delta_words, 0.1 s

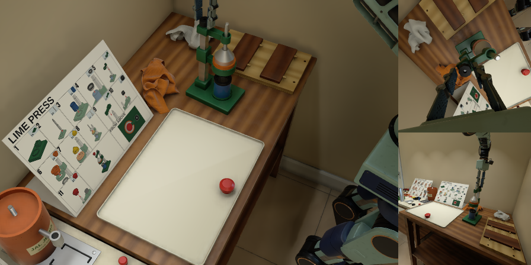R 24 797 1066, 0 100 0, 67 0 -74, 43. Base. Camera 1100, 1 78 62, 100 -1 0

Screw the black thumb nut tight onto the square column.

R right 0 ccw 27
